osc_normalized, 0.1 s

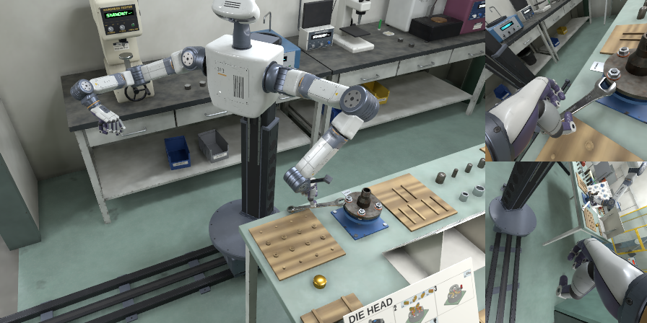R 439 -421 993, 24 9 -97, -36 93 0, 22, tips 16 21 107, 17 72 108, 7 44 74, -10 40 66, -22 39 60. L 245 450 877, -9 29 -95, 95 31 0, 16, tips 17 -25 106, 17 -69 108, 6 -43 74, -10 -40 66, -21 -39 60. Base. Camera 1307 775 1906, -67 -41 -61, -52 85 -1

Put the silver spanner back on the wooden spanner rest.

[0.000, 0.000, 0.000, 0.000, 0.000, 0.000, 0.54, 0.000, 0.000, 0.000, 0.000, 0.000, 0.000, 0.000, 0.000, 0.000, 0.000, 0.000, 0.000, 0.000, 0.000, 0.000, -0.005, 0.011, -0.043, 0.013, 0.008, 0.014, 0.66, 0.000, 0.000, 0.000, 0.000, 0.000, 0.000, 0.000, 0.000, 0.000, 0.000, 0.000, 0.000, 0.000, 0.000, 0.000, 0.000, 0.000, 0.000]
